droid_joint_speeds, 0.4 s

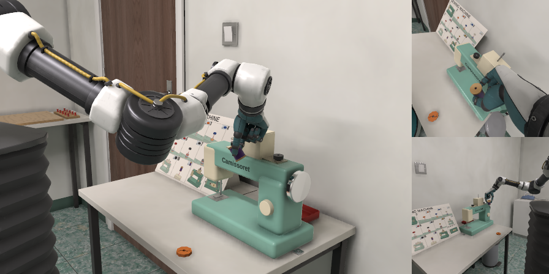R joints 12 60 97 74 -70 3, 472 -447 276, -7 24 -97, 99 14 -4, 14, tips 15 26 124, 15 64 125, 7 45 63, -10 43 56, -22 42 51. Torso joints 400. Base. Camera -429 -879 559, 84 49 -24, 51 -86 1

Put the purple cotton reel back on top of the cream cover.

[0.18, 0.09, -0.16, 0.28, 0.11, 0.53, 0.99, 0.000, 0.000, 0.000, 0.000, 0.000, 0.000, 0.000, 0.000, 0.000, 0.000, 0.000, 0.000, 0.000, 0.000, 0.000, 0.000, 0.000, 0.000, 0.000]
